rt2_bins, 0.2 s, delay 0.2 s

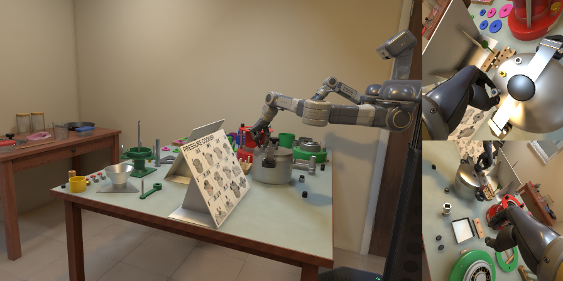R 371 -340 290, 0 0 -100, 79 62 0, 25, tips 15 27 124, 23 67 126, 6 67 125, -10 40 66, -21 39 59. L 582 63 180, -24 11 -97, -88 39 26, 9, tips 15 -29 124, 15 -62 125, 7 -43 65, -10 -41 57, -21 -40 52. Base. Camera 368 1457 493, 32 -92 -21, -94 -33 4

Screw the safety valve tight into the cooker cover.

0 128 128 128 128 128 128 188 128 128 128 128 128 128 128 128 128 128 128 128 128 128 128 128 127 127 128 128 47 255 128 128 128 128 128 128 128 128 128 128 128 128 128 128 128 128 128 128
